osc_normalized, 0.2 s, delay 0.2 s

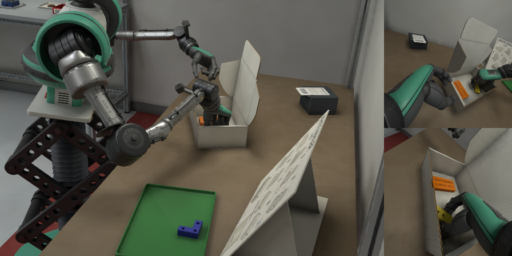R 458 -33 24, -2 -1 -100, 53 85 -2, 23, tips 15 26 124, 24 64 125, 6 64 125, -10 43 56, -22 42 51. L 441 215 140, -11 -82 -57, -99 11 4, 35, tips 15 -22 124, 24 -72 126, 6 -72 126, -10 -40 66, -21 -39 60. Base. Camera 294 -1463 748, 6 90 -44, 100 -5 4

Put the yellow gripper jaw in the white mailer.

[0.003, 0.002, 0.007, 0.000, 0.000, 0.000, 0.73, -0.012, -0.105, 0.027, 0.006, 0.057, 0.016, 0.004, 0.050, 0.018, 0.000, 0.000, 0.000, 0.000, 0.000, 0.000, 0.000, 0.000, 0.000, 0.000, 0.000, 0.000, 0.27, 0.000, 0.000, 0.000, 0.000, 0.000, 0.000, 0.000, 0.000, 0.000, 0.000, 0.000, 0.000, 0.000, 0.000, 0.000, 0.000, 0.000, 0.000]
